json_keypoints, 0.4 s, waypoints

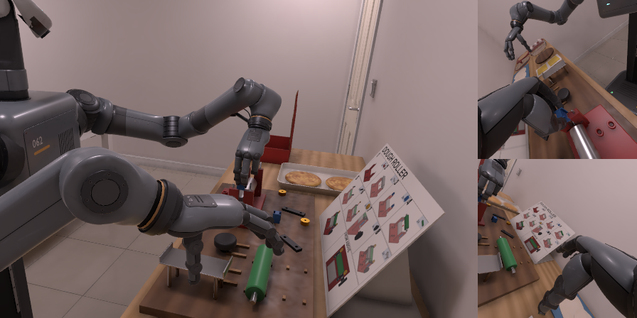R 532 -311 215, 33 16 -93, 85 38 37, 96, tips 17 -13 122, 29 106 123, 6 107 125, -18 107 121. L 560 104 163, -5 2 -100, 24 97 1, 16, tips 16 -28 123, 25 -59 125, 6 -61 125, -14 -43 56. Camera 522 -720 509, 3 94 -33, 100 -1 7
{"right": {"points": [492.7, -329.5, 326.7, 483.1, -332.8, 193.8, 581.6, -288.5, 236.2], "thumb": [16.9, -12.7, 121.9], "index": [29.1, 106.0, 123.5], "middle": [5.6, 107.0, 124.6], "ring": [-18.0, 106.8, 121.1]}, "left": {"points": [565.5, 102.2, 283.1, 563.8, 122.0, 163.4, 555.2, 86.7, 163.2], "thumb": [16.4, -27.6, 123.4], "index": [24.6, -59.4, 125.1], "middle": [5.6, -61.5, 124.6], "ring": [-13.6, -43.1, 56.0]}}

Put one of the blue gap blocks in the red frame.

{"right": {"points": [492.6, -329.3, 326.8, 483.0, -332.6, 193.9, 581.5, -288.3, 236.4], "thumb": [16.8, -12.7, 121.9]}, "left": {"points": [565.6, 102.1, 274.6, 562.2, 114.6, 154.8, 557.1, 93.8, 154.7], "thumb": [18.2, -44.2, 118.6], "index": [23.6, -49.6, 121.9], "middle": [5.6, -54.3, 121.2], "ring": [-13.5, -43.2, 55.9]}}
